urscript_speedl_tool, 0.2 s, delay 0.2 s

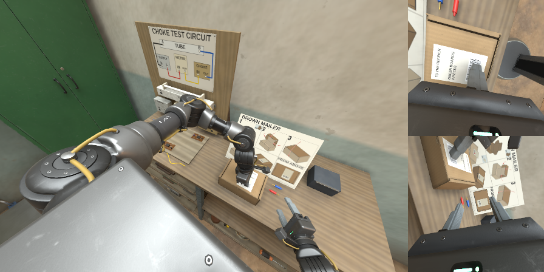R 323 593 174, 9 38 92, 23 -91 36, 60. L 213 655 298, 22 97 -14, -54 0 -84, 0. Base. Camera 752, 0 72 69, 100 0 0

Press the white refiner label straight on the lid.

speedl(in_tool([0.000, 0.000, 0.000, 0.00, 0.00, 0.00]), a=5) # right
rq_move(115) # right
speedl(in_tool([0.010, -0.006, -0.074, 0.00, 0.00, 0.00]), a=5) # left
rq_move(255) # left
set_base([0.000, 0.000, 0.00])
